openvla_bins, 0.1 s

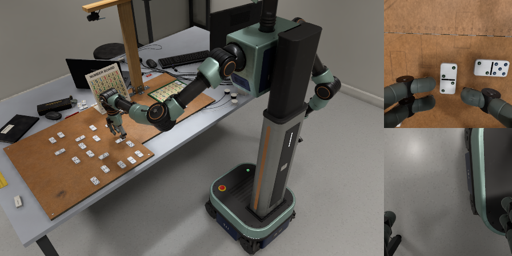R 609 124 1922, 3 77 64, -83 37 -41, 126, tips 0 -75 146, 12 74 147, -12 74 147. L -368 39 1538, 3 76 64, 68 45 -57, 27, tips 0 23 130, 12 -21 131, -12 -21 131. Base. Camera 1793, -3 -77 -64

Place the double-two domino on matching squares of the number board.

128 128 128 128 128 128 255 128 128 128 128 128 128 128 128 128 128 131 131 128 128 128 55 128 128 128 128 128 128 128 128 128 128 128 128
